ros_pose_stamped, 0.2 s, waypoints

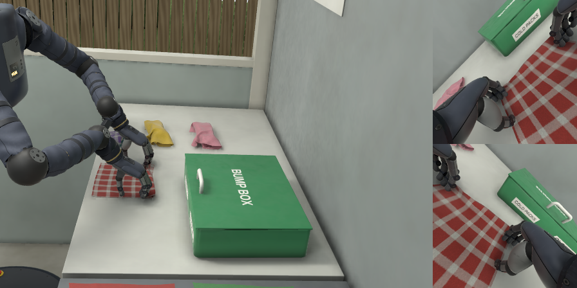R 483 -61 15, 0 0 -100, 98 21 0, 45, tips 15 16 125, 21 76 125, 4 77 125, -12 77 122, -27 79 110. L 465 151 16, 0 0 -100, -100 5 0, 45, tips 15 -17 124, 21 -77 125, 4 -77 125, -12 -78 122, -27 -79 109. Base. Camera 684 -1540 832, 3 92 -39, 100 0 8
right_pose: {position: {x: 0.4827, y: -0.0609, z: 0.0154}, orientation: {x: -0.627, y: -0.779, z: 0.000, w: 0.002}}
right_gripper: {position: 0.0452}
right_thumb: {thumb_x: 0.0147, thumb_y: 0.0163, thumb_z: 0.1246}
right_index: {index_x: 0.0207, index_y: 0.0762, index_z: 0.1253}
right_middle: {middle_x: 0.0041, middle_y: 0.0767, middle_z: 0.1251}
right_ring: {ring_x: -0.0120, ring_y: 0.0774, ring_z: 0.1220}
right_little: {little_x: -0.0270, little_y: 0.0793, little_z: 0.1095}
left_pose: {position: {x: 0.4650, y: 0.1515, z: 0.0155}, orientation: {x: 0.689, y: -0.725, z: 0.000, w: 0.000}}
left_gripper: {position: 0.0450}
left_thumb: {thumb_x: 0.0151, thumb_y: -0.0168, thumb_z: 0.1244}
left_index: {index_x: 0.0209, index_y: -0.0768, index_z: 0.1254}
left_middle: {middle_x: 0.0040, middle_y: -0.0769, middle_z: 0.1251}
left_ring: {ring_x: -0.0123, ring_y: -0.0776, ring_z: 0.1220}
left_little: {little_x: -0.0272, little_y: -0.0793, little_z: 0.1095}
base: {forward: 0.0000, left: 0.0000, turn_left: 0.000}

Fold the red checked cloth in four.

right_pose: {position: {x: 0.4841, y: -0.0609, z: 0.0143}, orientation: {x: -0.627, y: -0.779, z: 0.001, w: 0.004}}
right_gripper: {position: 0.0360}
right_thumb: {thumb_x: 0.0147, thumb_y: 0.0210, thumb_z: 0.1245}
right_index: {index_x: 0.0215, index_y: 0.0717, index_z: 0.1253}
right_middle: {middle_x: 0.0041, middle_y: 0.0722, middle_z: 0.1251}
right_ring: {ring_x: -0.0120, ring_y: 0.0733, ring_z: 0.1219}
right_little: {little_x: -0.0271, little_y: 0.0768, little_z: 0.1095}
left_pose: {position: {x: 0.4671, y: 0.1522, z: 0.0134}, orientation: {x: 0.689, y: -0.725, z: -0.002, w: 0.002}}
left_gripper: {position: 0.0359}
left_thumb: {thumb_x: 0.0151, thumb_y: -0.0214, thumb_z: 0.1244}
left_index: {index_x: 0.0209, index_y: -0.0721, index_z: 0.1254}
left_middle: {middle_x: 0.0040, middle_y: -0.0724, middle_z: 0.1251}
left_ring: {ring_x: -0.0123, ring_y: -0.0734, ring_z: 0.1220}
left_little: {little_x: -0.0272, little_y: -0.0752, little_z: 0.1095}
